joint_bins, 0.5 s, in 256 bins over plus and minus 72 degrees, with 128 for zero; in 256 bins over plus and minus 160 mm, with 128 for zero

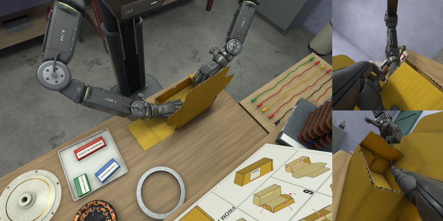R joints 55 47 -95 91 -21 17 88, 471 -66 19, 3 49 -87, 45 77 45, 23, tips 41 89 63, 23 120 82, 3 129 86, -15 121 82, -33 103 73. L joints 82 50 -115 103 -6 24 63, 459 66 114, 15 -47 -87, 0 88 -48, 35, tips 14 -7 92, 13 -71 93, 5 -37 62, -8 -33 56, -18 -33 50. Torso joints 752. Base. Camera 762 -368 778, -36 32 -88, 57 82 6

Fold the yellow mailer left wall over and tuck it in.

128 128 128 128 128 128 128 75 127 128 128 128 128 128 128 128 128 128 128 128 129 127 129 148 115 104 132 123 110 144 115 128 128 128 128 128 128 128 128 128 128 128 128 128 128 128 128 128 128 128
